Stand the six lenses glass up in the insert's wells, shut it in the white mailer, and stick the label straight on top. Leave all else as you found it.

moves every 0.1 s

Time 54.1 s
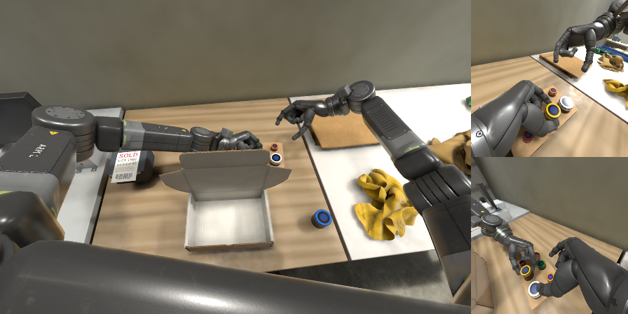C557 R541626362443571459442501581042t515507624i515586626m507543575r490540566l479539560e597589287 L518646350569564468458500409020t515478624i515431625m507455563r490458556l478458551e412577317 E508557

hold
hold
hold
R499498498 L499498498
R498498498 L499498497
hold
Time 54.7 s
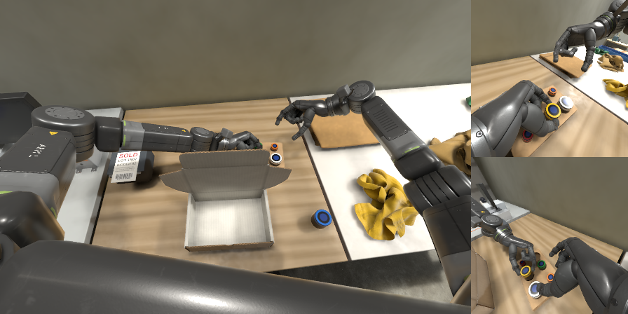C557 R540625361443571459442500581042t515507624i515586626m507543575r490540566l479539560e597589287 L518646349569564468458500409020t515478624i515431625m507455563r490458556l478458551e412577317 E508557

hold
hold
L500501500
L500504501
L500506500
L499507499
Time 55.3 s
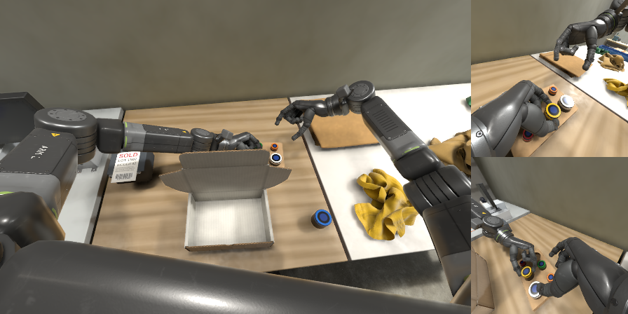C557 R540625361443571459442501581042t515507624i515586626m507543575r490540566l479539560e597589287 L518648350569564468458500409020t515478624i515431625m507455563r490458556l478458551e412579316 E508557

L499508499
L500508499
hold
L500501499
hold
hold
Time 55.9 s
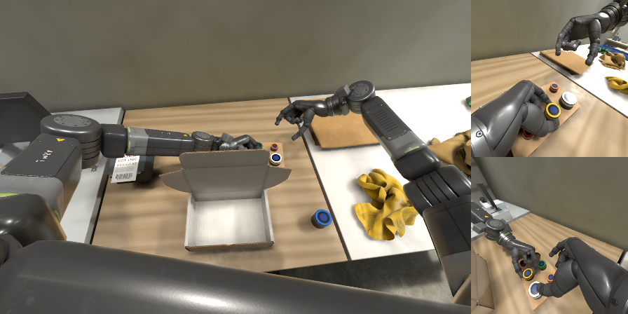C557 R540625361443571459442500581042t515507624i515586626m507543575r490540566l479539560e597589287 L518651350570564468458500409020t515478624i515431625m507455563r490458556l478458551e413582315 E508557

R506502493500501501500 Lt501492498i501508498r500499500
R513507486501503502500 L499499499t500497500i500503500r500499500
R520513477501504503500 L499498499t500501500i500499500r500501500
R524516470500504504500e524511465 L500495499t500501500i500499500r500501500
R527518463500505504500e528509459 L499489499t500502500i500498500
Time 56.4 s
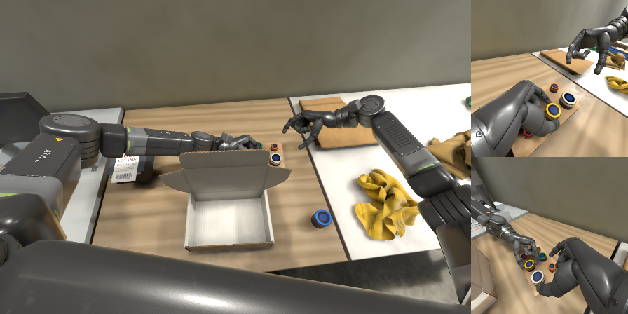C557 R546629355439569462445498584042t515507624i515586626m507543575r490540566l479539560e605593276 L518651350569564468458500409022t515479624i514429626m507455563r490458556l478458551e413581315 E508557

R526518458500505503500 L497481501t500499500i500501500
R524517454500505502500 L490474508t500503500i500498500
R521515453501505500500 L483470514t500507500i500492500m500501504r500500503l501502502
R519513450500504499500 L475466522501500500500t500506500m500502507r500501504l500501503
R516510450500503498500 L470464526m500501509r500501507l501502505
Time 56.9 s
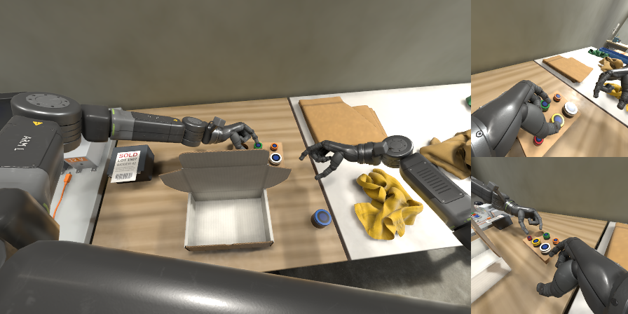C557 R559639331434568469454496589042t515507624i515586626m507543575r490540566l479539560e618594251 L512638355569564468458500409030t515485624i514423626m507457566r490459559l478459553e408568318 E508557

R516508449500503497500 L467462529501500501500l500501503
R515506449500502496500e522474457 L466462529501500502500m499499504r500500504
R514503451500502496500 L466463528501501502500m499500502r500500502l500500502
R513502454500501496500 L465463529501501502500m500500502r500500502
R510500463500501496500 L465463527501500503500m500500501
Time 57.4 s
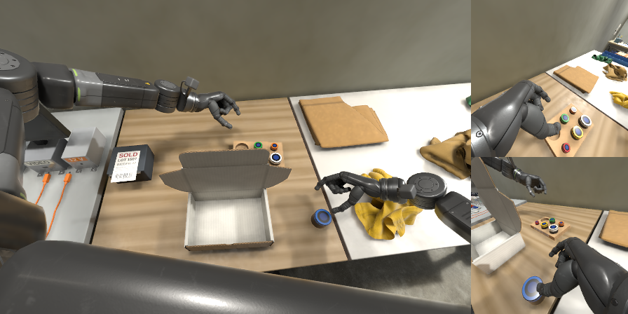C557 R567642306437573472458499591042t515507624i515586626m507543575r490540566l479539560e629580229 L495619371568567469458501409032t515486624i514421626m506457574r490459565l478460557e403548319 E508557

R507499474 L467465524501500504500l500500502
R503499486500500499500 L472470520501500503500r500500501
R500499495 L480476515501500503500l501500501
L488486508l501501501
hold
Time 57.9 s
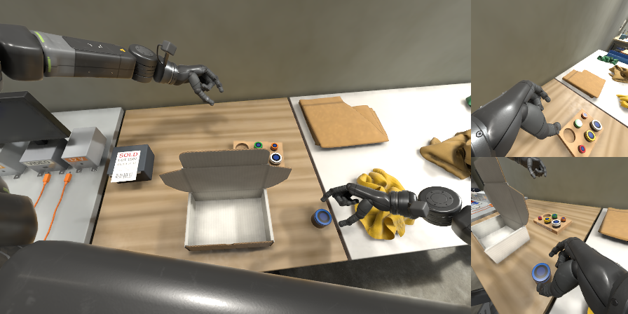C557 R569642299439574472458499591042t515507624i515586626m507543575r490540566l479539560e631574225 L483606380564571471458500409032t515486624i514421626m506457574r490459566l478460559e402535317 E508557

hold
hold
hold
R496508497t500502500i500498500
R492516495t500504500i500496500
R490518494t500504500i500496500
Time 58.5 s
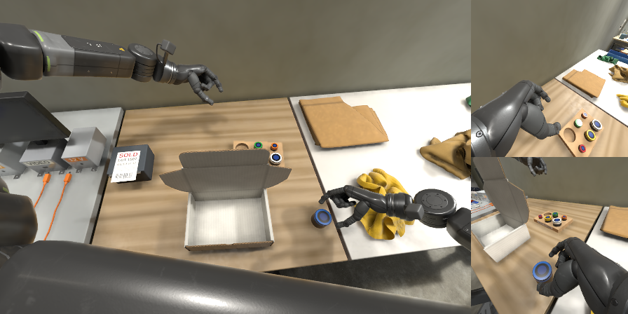C557 R568646298439574472458500591040t515509624i515584626m507543575r490540566l479539560e630576224 L482605380564571470458500409032t515486624i514421626m506457574r490460566l479461560e402535317 E508557

R491515495t500504500i500495500
R494511496t500504500i500495500
R496506498i500495500
Rt500503500i500495500
Rt500504500i500500499
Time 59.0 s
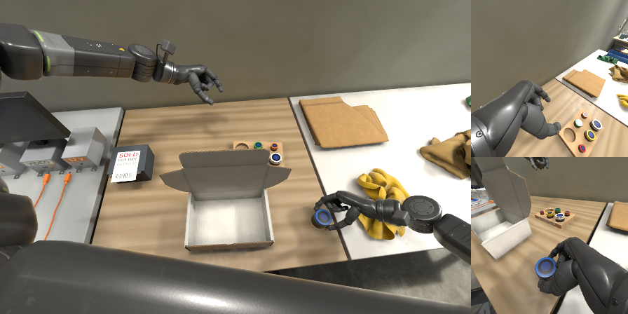C557 R565651296439574472458500591031t515514624i515577626m507543575r490540566l479539560e628580224 L482605380564571470458500409032t515486624i514421626m506457574r490460566l479461560e402535317 E508557

Rt500504500i500501500
Rt500502500i500497500
Rt501504499i501490499m500500498r500500499l500500499
R499494499t500508499i501486498m500500497r500500497l500500497
R499486500t501510499m500500497l501500497
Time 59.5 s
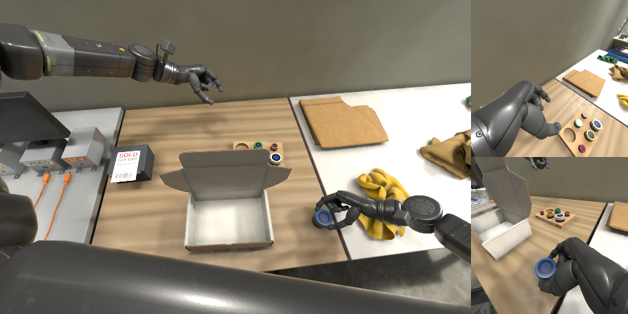C557 R565650296439574472458500591029t514514624i515575625m507543572r490540564l479539558e629580224 L482605380564571470458500409032t515486624i514421626m506457574r490460566l479461560e402535317 E508557

R495481505t501513498i501489498m500500497r500500497
R489481513501500501500m500500497r500500497l501501497
R481483523502499502500m500500497
R475485533502499503500m500500497r500500497
R472486540502500503500t502512499m500500497r500501497l500500498e488524531
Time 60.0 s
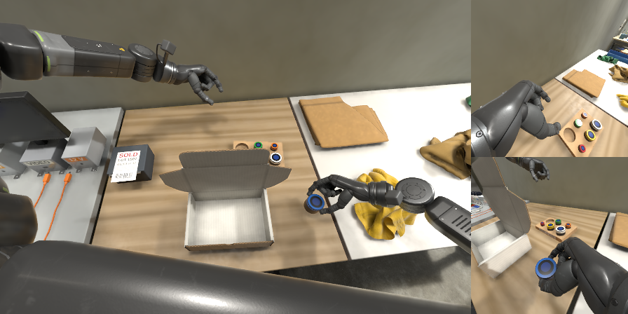C557 R557642308437573473457496590029t514515624i515575625m507543568r490540560l479540554e627583230 L482605380564571470458500409032t515486624i514421626m506457574r490460566l479461560e402535317 E508557

R471487543502500502500
R470489545502500502500i501488499m500500497r500501498l500500498
R469491543
R469493543501500501500m500501497r500501498l500501499
R468494543
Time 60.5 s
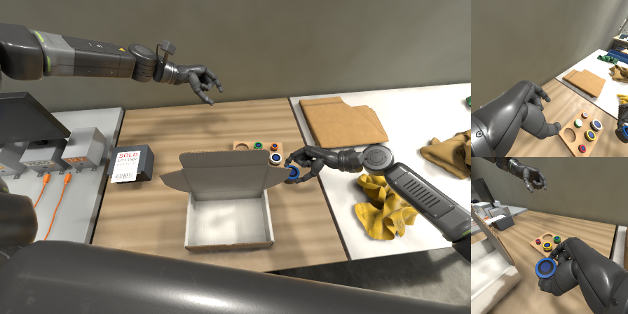C557 R542638331435571474457493590029t515515624i514575626m507544564r490541557l479540552e618595250 L482606380564571470458500409032t515486624i514421626m506457574r490460566l479461560e402535317 E508557

R467496542
R466497541i502488498m500501499r499501499l500501499
R465499540500501499500
R463501538500501498500
R461502536499501498500e465499541
